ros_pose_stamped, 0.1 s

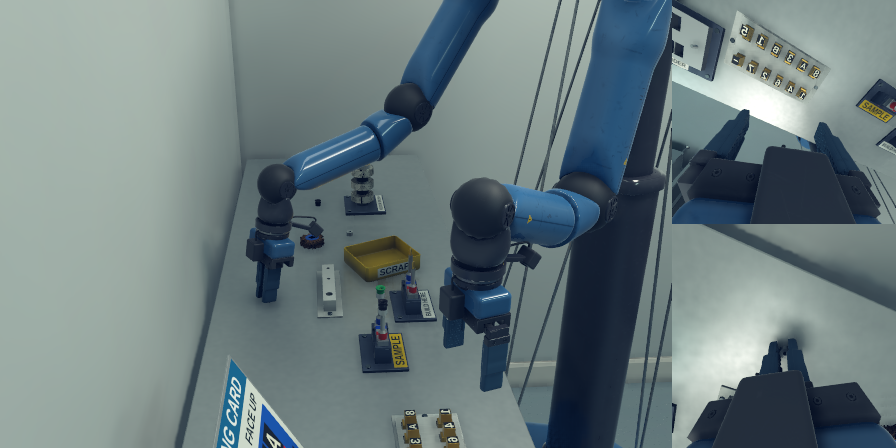R 620 -76 17, 17 4 -99, 25 -97 0, 14. L 451 420 149, 0 0 -100, 0 -100 0, 94. Base. Camera 886 1144 735, -29 -86 -42, -94 33 -2
right_pose: {position: {x: 0.6196, y: -0.0756, z: 0.0169}, orientation: {x: -0.988, y: -0.128, z: -0.085, w: 0.011}}
right_gripper: {position: 0.0137}
left_pose: {position: {x: 0.4508, y: 0.4200, z: 0.1486}, orientation: {x: -1.000, y: 0.000, z: 0.000, w: 0.000}}
left_gripper: {position: 0.0940}
base: {forward: 0.0000, left: 0.0000, turn_left: 0.000}

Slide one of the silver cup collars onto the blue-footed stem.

right_pose: {position: {x: 0.6083, y: -0.0715, z: 0.0366}, orientation: {x: -0.987, y: -0.139, z: -0.085, w: 0.012}}
right_gripper: {position: 0.0000}
left_pose: {position: {x: 0.4507, y: 0.4200, z: 0.1486}, orientation: {x: -1.000, y: 0.000, z: 0.000, w: 0.000}}
base: {forward: -0.0001, left: 0.0000, turn_left: 0.000}
